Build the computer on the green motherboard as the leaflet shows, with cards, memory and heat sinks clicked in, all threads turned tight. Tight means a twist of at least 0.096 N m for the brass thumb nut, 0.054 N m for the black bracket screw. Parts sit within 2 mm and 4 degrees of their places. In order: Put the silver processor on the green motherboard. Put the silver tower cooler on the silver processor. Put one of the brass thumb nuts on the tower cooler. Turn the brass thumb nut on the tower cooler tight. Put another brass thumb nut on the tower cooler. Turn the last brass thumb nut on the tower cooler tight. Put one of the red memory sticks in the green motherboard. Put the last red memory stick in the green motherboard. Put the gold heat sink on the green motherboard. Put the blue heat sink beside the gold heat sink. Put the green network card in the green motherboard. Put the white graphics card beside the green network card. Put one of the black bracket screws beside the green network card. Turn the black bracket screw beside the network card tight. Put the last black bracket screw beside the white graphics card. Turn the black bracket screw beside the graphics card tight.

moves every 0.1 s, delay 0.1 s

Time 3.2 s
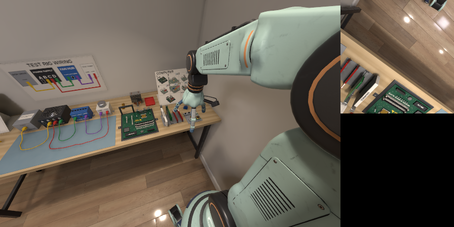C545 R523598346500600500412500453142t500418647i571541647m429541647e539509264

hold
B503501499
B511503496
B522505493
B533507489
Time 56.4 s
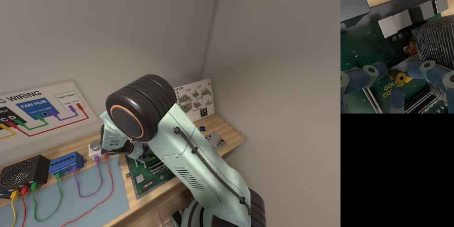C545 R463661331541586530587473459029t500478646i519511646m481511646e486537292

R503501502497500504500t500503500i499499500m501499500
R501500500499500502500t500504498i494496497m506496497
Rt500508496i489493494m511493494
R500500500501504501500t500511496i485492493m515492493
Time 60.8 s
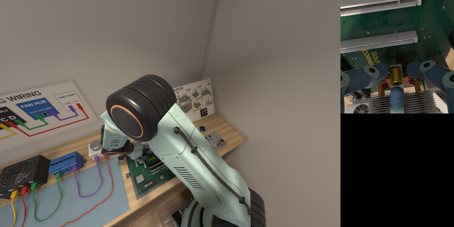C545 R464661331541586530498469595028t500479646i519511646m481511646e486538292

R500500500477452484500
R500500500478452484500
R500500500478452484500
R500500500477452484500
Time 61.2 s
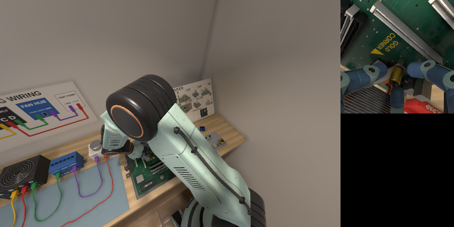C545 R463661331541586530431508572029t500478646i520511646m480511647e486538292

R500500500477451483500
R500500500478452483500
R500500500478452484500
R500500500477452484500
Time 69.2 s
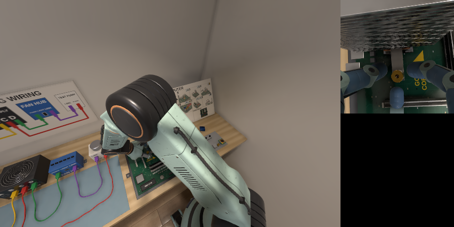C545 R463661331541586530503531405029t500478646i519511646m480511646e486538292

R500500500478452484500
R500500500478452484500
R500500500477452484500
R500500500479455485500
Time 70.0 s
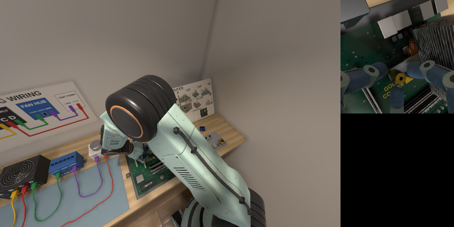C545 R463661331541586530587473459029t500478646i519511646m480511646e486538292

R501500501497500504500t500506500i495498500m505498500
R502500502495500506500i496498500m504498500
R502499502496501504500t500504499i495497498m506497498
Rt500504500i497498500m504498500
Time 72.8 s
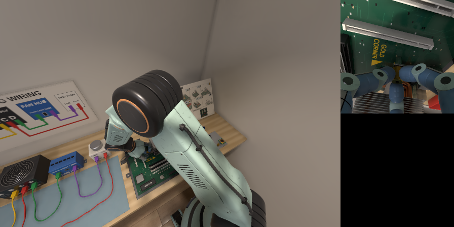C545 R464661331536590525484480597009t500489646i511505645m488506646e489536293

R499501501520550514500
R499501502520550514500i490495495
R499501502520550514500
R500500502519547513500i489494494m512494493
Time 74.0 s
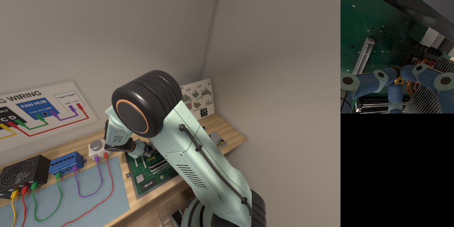C545 R464661331537589525582456537008t500490644i512506646m488504645e489536293

R499500500495479489500t500497500i502501500m497501500
R500501500484461486500t500495500i504502500m496502500
R500501500478453484500t500490501i506504500m494506500
R500500501477451483500m494507500
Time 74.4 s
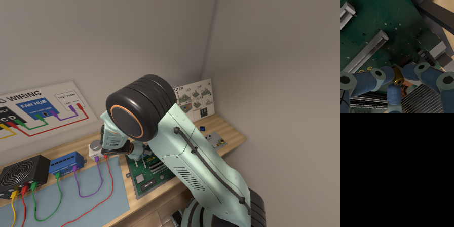C545 R463661331541586529543453577019t500484645i516509647m483507646e486538292

R500500500478452484500t500494501m497505501
R500500500477451484500
R500500500477452484500t500499501m501501501
R500500500477452483500t500499501
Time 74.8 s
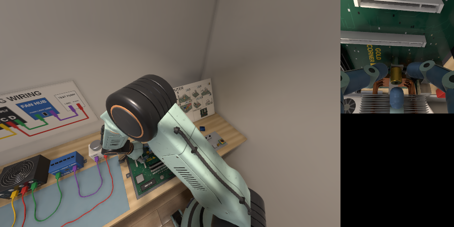C545 R463661331541586530478478595028t500478646i519511647m480511646e486538292

R500500500478452484500
R500500500477452484500
R500500500477452483500
R500500500478452483500
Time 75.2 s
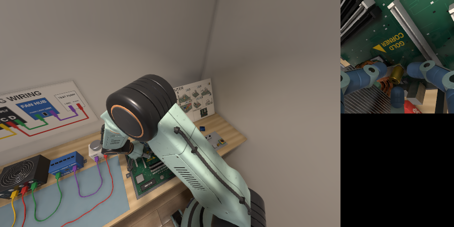C545 R463661331541587529420519557029t500478647i519511647m481512647e486538292

R499500500478452484500
R499500500477451484500
R500500500477452484500
R500500500477451483500
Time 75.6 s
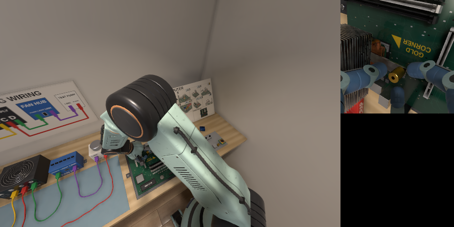C545 R463661331541587529414547482029t500478647i519511647m481512647e486538292

R500500500477451483500
R500500500477451484500
R500500500478452484500
R500500500477451483500
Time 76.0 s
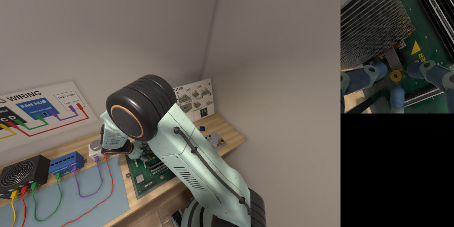C545 R463661331541586529474542413029t500478647i519511647m481512647e486538292

R500500499477452484500
R500500500478452484500
R500499500478452484500
R499500500477452484500
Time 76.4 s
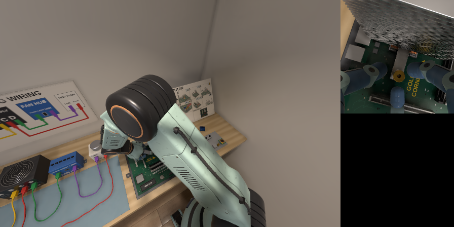C545 R463661331541586529540512409029t500478647i519511647m481512647e486538292

R499500500478452484500
R500500500479455485500
R500500500486471490500
R500500500495490497500
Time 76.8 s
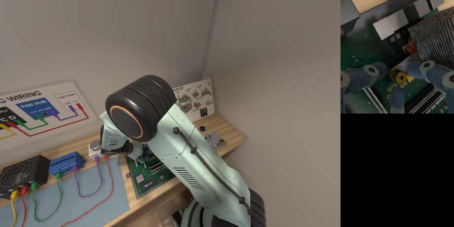C545 R463661331541586529585475455029t500478647i519511647m481512647e486538292

hold
hold
R502500501498500503500t500511500i490495500m510494500
R504501502495500505500t500503499i496498499m504497499
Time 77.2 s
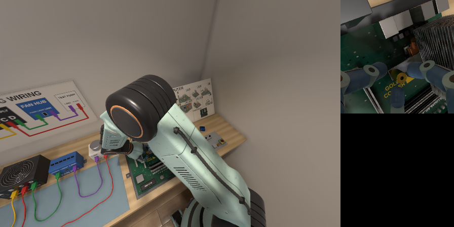C545 R463661331540587529587473459028t500478647i519511647m481511647e486538292

R503500502496500504500t500504500i497498500m504498500
R501500501t500502499i498499499m502499499
Rt500507498i493496497m507496497
R500500500502504501500t500510496i488493494m512493494
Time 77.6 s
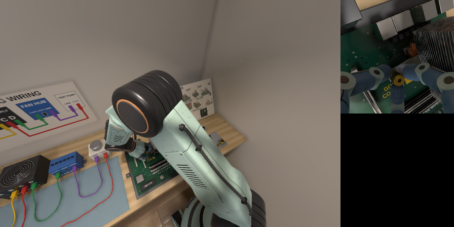C545 R464661331536590525588476460015t500485646i514508646m487508646e489536293

R500500500509521506500t500510496i487492493m513492493
R500500500516539511500
R500500500519548513500t500506497i489495494m510493494
R500500500520551514500t500507496i487495493m511493493
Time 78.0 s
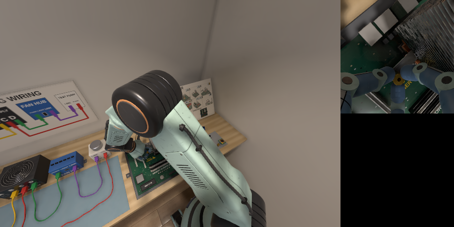C545 R464661331536590525567494426010t500488645i513506646m490507645e489536293

R500500500520551514500i486496493
R500500501520550514500m509492494
R500500501520550514500m508491495
R500500500520550513500
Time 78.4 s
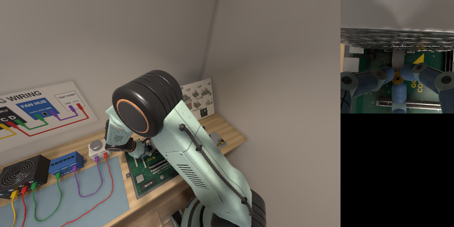C545 R464661331536590525496528404009t500487646i512505645m491508645e489536293

R500500500520550513500
R500500500520550514500t500510495i488498495m507491495
R500500500521551514500
R500500500520551513500
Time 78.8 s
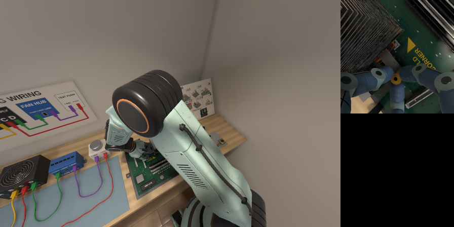C545 R464661331536590525422544454009t500486646i511506644m489505645e489536293

R500500500520551514500t500511494i491497496m508494495
R500500500521551514500
R500500500520550513500
R500501501520550514500i492496496m510493494
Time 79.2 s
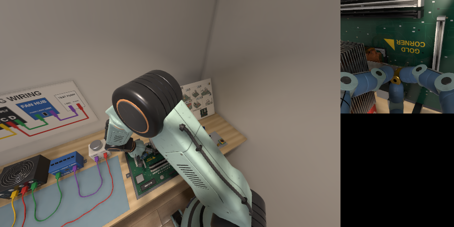C545 R464661331536590525408531523009t500487646i510506644m488505646e489536293

R500501501521551514500
R500500501521551514500
R500500501521551514500
R500500500520550514500i492496497m512492493
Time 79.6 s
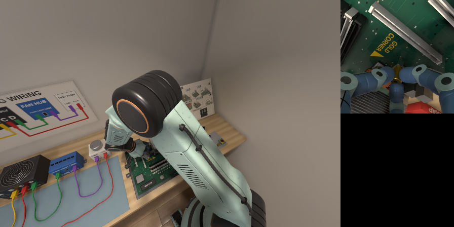C545 R464661331536590525449497586009t500488645i510506644m488506646e489536293

R500501500520550514500
R500501501520551514500
R500501501520550513500t500507497i492495495m512490492
R500501501520550514500
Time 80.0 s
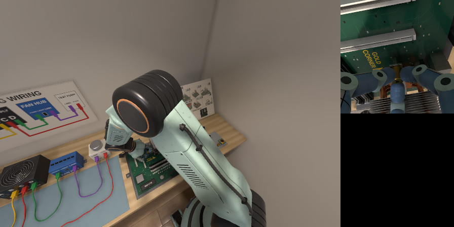C545 R464661331536590525533463587009t500489644i511507646m488507646e489536293

R500501500520549514500
R500501500519547513500
R500501501512530508500
R500501501505511503500i490496495m512489492
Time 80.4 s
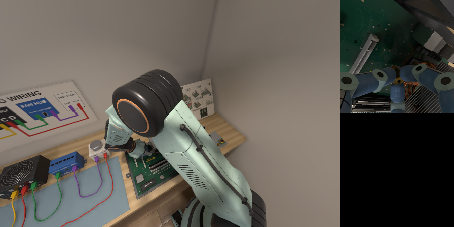C545 R464661331536590525580457542008t500490644i511506645m489507646e489536293

R500501500501502500500
hold
hold
R500501500503499497500t500504498i492497496m509492494
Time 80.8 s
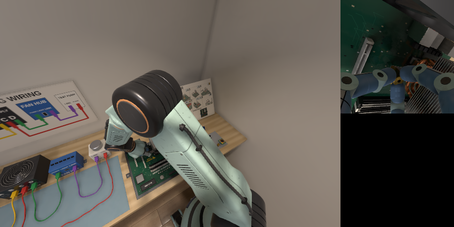C545 R464661331536590525582457538008t500490644i511506646m488507646e489536293

R499501499504496493500t500501499i497499498m503497498
R499501499494479489500t500499500i501501500m499501500
R499501499483461485500t500497500i503501500m498502500
R500500500479453484500t500495501i505502500m497502500
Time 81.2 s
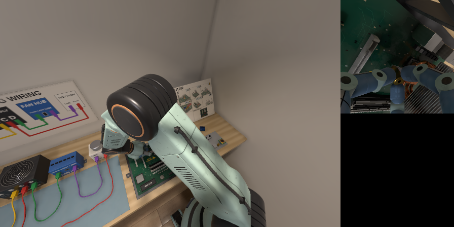C545 R464661331541587529560451563012t500488644i513507646m486508647e486538292

R500500500478451484500t500490502i507504501m494504500
R500500500477451484500t500492502m494503500
R500500500477451483500m496502500
R500500500477452483500t500498501m499500500
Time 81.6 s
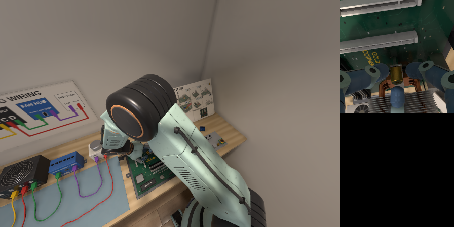C545 R464661331541587529498469595027t500479646i519510646m481511647e486538292

R500500500477452484500
R500500500477452484500
R500500500477451484500
R499500500478452484500
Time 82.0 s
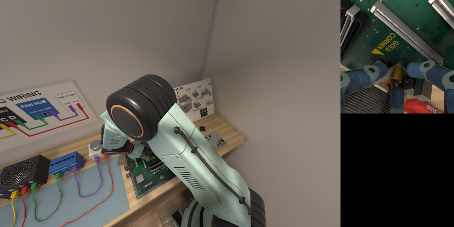C545 R464661331541587529431508572028t500478647i519511647m480511647e486538292

R500500500478451483500
R500500500477451483500
R500500500477451484500
R500500500477451484500
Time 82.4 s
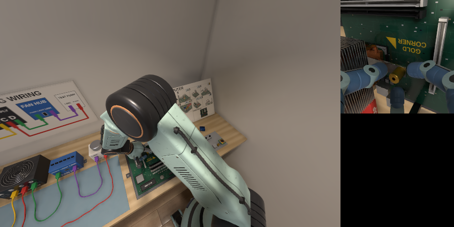C545 R463661331541586529409542501028t500478647i519511647m480511647e486538292

R500500500477451483500
R500500500478452483500
R499500500478452484500
R500500500477451484500
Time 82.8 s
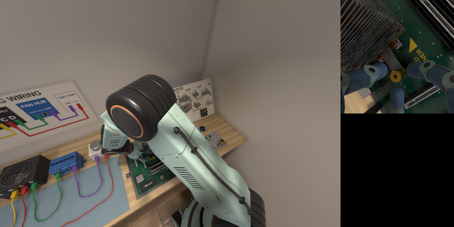C545 R463661331541586529456547424028t500478647i519511647m480511647e486538292

R500500500477451483500
R500500500477451483500
R499500500478452484500
R500500500478452484500
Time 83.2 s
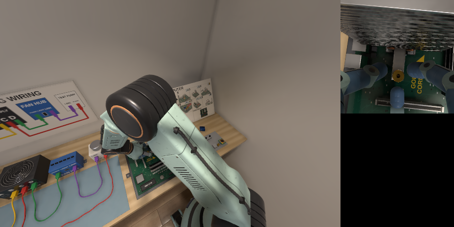C545 R463661331541586529530517406028t500478647i519511647m480511647e486538292

R500500499477452484500
R500500499477452484500
R500500500479455485500
R500500500487471490500
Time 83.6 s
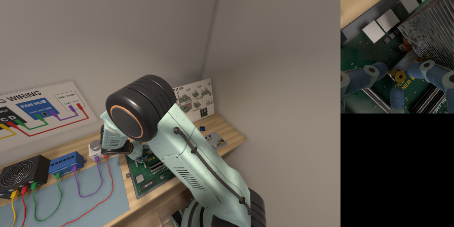C545 R463661331541586529580482442028t500478647i519511647m480511647e486538292

R500500500495490497500
R500500500499498500500
hold
Rt500506500i495497500m505497500
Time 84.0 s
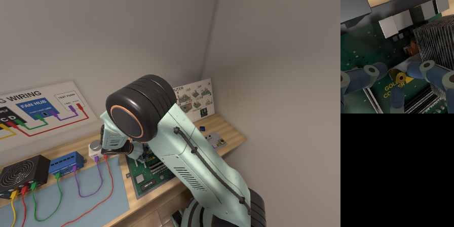C545 R463661331541587529587473459028t500478647i519511647m480511647e486538292

R502500502498501503500t500503499i498499499m502499499
R503500503495501505500t500506498i492496497m508496497
R503500502496500504500t500504500i496498500m504498500
Rt500503501
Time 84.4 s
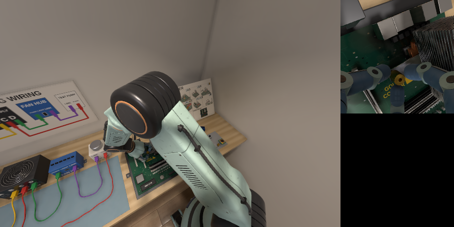C545 R464661331537589525588475459017t500483645i514508645m486508645e488536293

Rt500502501i498499501m501499501
R499500500501504501500t500504500i496498500m503498500
R500500500508521506500t500501499i498499499m502499499
R500500500516539511500t500506497i491495495m508495495
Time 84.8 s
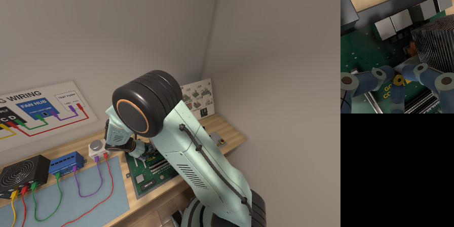C545 R464661331536590525586478454012t500487646i513507647m487508647e489536293

R500500500520548513500t500510495i486492491m514491492
R499500500520550514500t500512494i483491490m515489490
R499500500520551514500i484492490
R499500501520550514500m513488491
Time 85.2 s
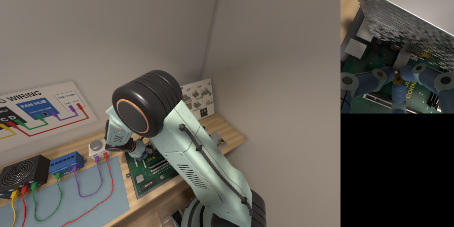C545 R464661331536590525535512407009t500488646i512505646m490509645e489536293

R499500501521551514500m512487492
R500500501520550513500t500512493i484494491m511486492
R500499501520551514500
R500499501521551514500i485495493m509486492
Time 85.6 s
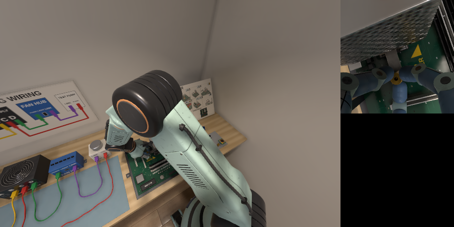C545 R464662331536590525451540423009t500487646i511505645m491508645e489536293

R500499501521551513500
R499500501520551513500
R500500501520551514500t500514492i488495493
R500501501521551514500
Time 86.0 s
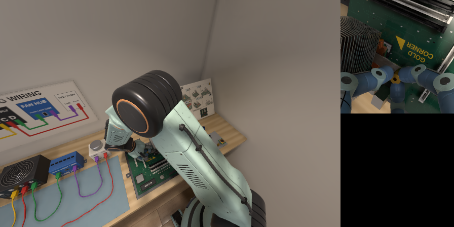C545 R464661331536590525408539493008t500486646i510505644m490506645e489536293

R500501501521550514500
R500501501520550514500
R501501502520551514500i488496495m511488491
R501501502520551513500
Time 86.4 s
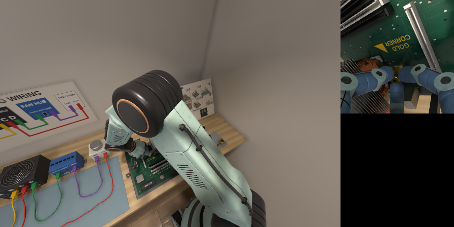C545 R464661331536590525421515559008t500487646i510504644m489506646e489536293

R501501501521551513500
R501501501521551514500m513487490
R500501501521551514500
R500502501520550514500
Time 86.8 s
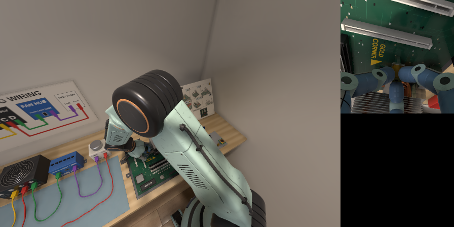C545 R464661331536590525485479597007t500488645i511505645m490503644e489536293

R500503501520549514500m507495496
R500504501520550514500i486495493m508493496
R500504502520550514500
R501504502519548514500i485497493m508489495
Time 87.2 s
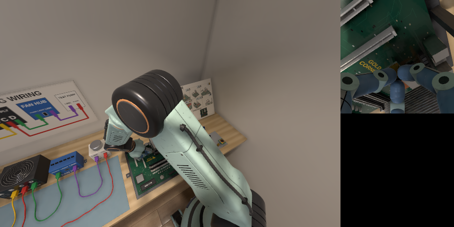C545 R464660331536590525557457570005t500490644i511502645m492506643e489535293

R501504502512530509500i485499493m507486494
Rt500509495i487502494m506484494
Rt500505498i494507499m501488497
R502505501500500500500t500503499i497508500m500490498
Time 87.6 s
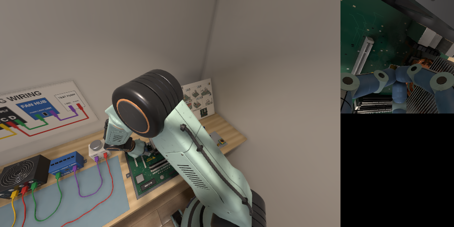C545 R463660331536590525582457538003t500491644i509501644m492508644e489535293

Rt500502499i498507501m499492499
Rm500491499
R502505501500500499500t500501499i500502501m501496499
R501505500502500497500t500501500i501498500m500498500
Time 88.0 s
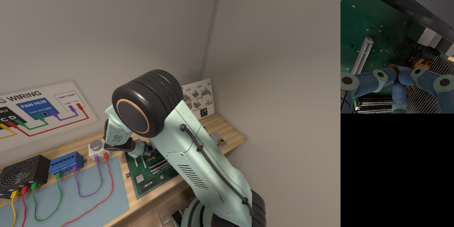C545 R463660331536590525582456538005t500490644i507507644m492508644e489535293

R500505500503496494500t500499500i502497499m499501500
R500505500494479489500t500497500i503498499m496502500
R500504500482461485500t500495500i505499500m494502501
R501503501477453484500t500490502i510502502m489504503
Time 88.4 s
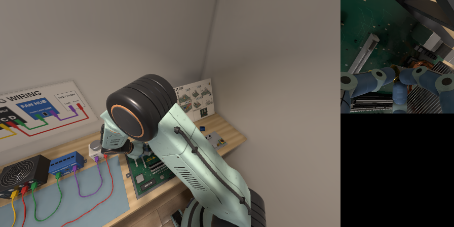C545 R463661331541586529560450563010t500487644i511507644m490509643e486538292

R501502501476451484500i511504503m488504504
R501501500476451484500i507504502m490503503
R500500500476451484500i503503501m497500501
R500500500475450484500t500499501
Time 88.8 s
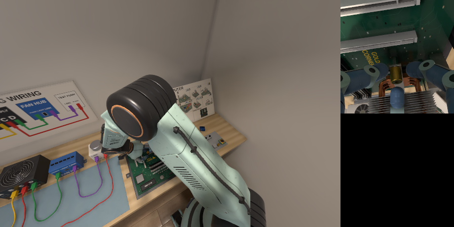C545 R464661331542587528489474596028t500479646i520510646m480511646e486538292

R500500501475450484500
R500500500476452485500t500499500
R500500499476453485500
R500500500476452485500
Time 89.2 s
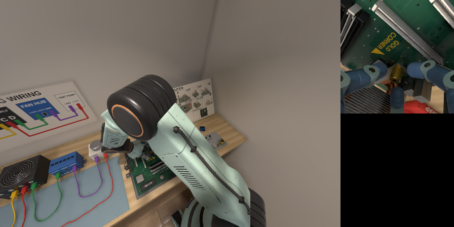C545 R463661331542587527431511571029t500478647i520511646m480512646e486538293

R500500501476451485500
R500500500476452486500
R500500500476451486500
R500500500476451486500
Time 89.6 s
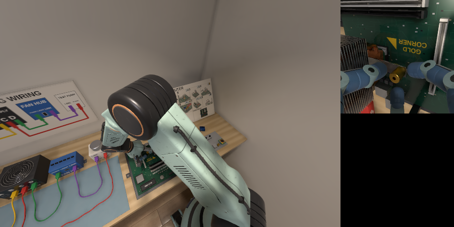C545 R463661331542587525410543499029t500477646i520511646m480512646e486538293

R500500500476451485500
R500500500476452486500
R500500500476452486500
R500500500475450486500
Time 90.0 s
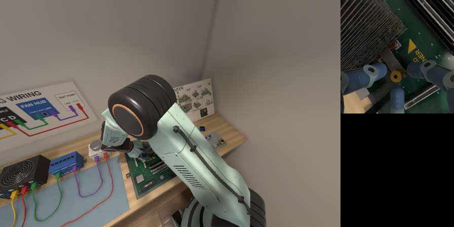C545 R464661331542587524448545427029t500477646i520511646m480512646e486538293

R500500500475450487500
R500500500476452487500
R500500500478455488500
R500500500486472493500
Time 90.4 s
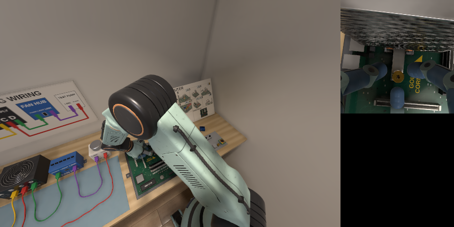C545 R463661331543587523521515403029t500477646i520511646m480512646e486538293

R500500500495490497500
R500500500
hold
R500500500499500502500t500504500i497498500m504498500
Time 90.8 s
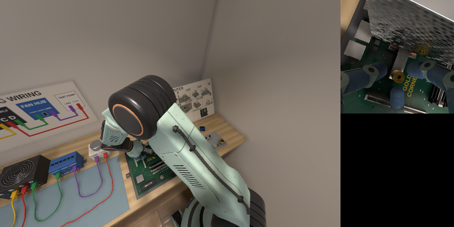C545 R463661331543587523537506407029t500477646i520511646m480512646e486539294

R502499501496500508500
R504499501493500513500t500504500i496498500m504498500
R503499501495500510500t500504500i496498500m504497500
R501499501t500504500i496498500m504497500
